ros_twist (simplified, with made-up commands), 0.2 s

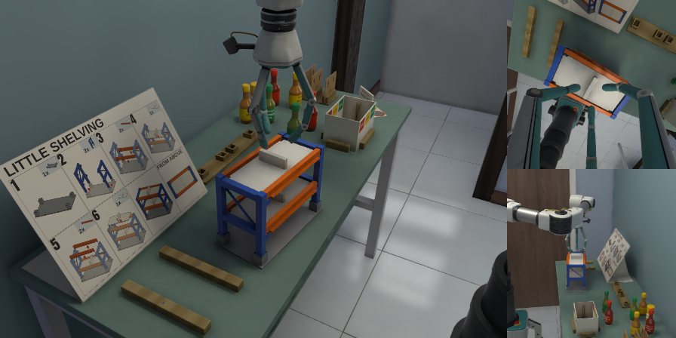R 476 -52 222, -1 2 -100, -12 -99 -2, 51, tips 0 -32 200, 27 16 199, -27 16 200. Base. Camera 126 614 636, 43 -72 -55, -86 -51 0

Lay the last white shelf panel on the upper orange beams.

twist: {linear: {x: -0.003, y: 0.000, z: 0.078}, angular: {x: -0.03, y: -0.02, z: 0.00}}
gripper: {position: 0.063}
thumb: {thumb_x: 0.000, thumb_y: -0.005, thumb_z: 0.000}
index: {index_x: 0.000, index_y: 0.000, index_z: 0.000}
middle: {middle_x: 0.000, middle_y: 0.000, middle_z: 0.000}
cmd_vel: {linear: {x: 0.000, y: 0.000}, angular: {z: 0.00}}
